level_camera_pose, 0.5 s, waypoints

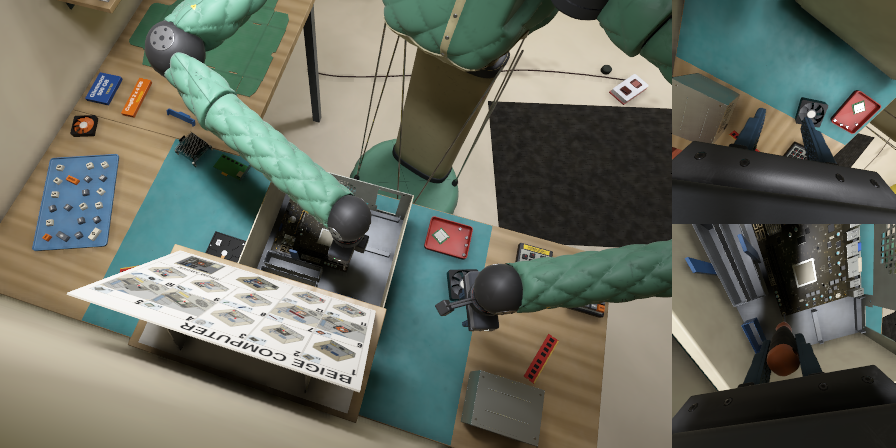R 15 959 302, -1 100 0, 37 0 93, 32. L 277 934 159, 0 100 0, 0 0 100, 50. Base. Camera 1138, -1 93 36, 100 1 0
R504740325499600500537500593032 L569734290500600500500500600050 B500500500

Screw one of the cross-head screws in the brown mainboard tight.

R504738326500600499487501599000
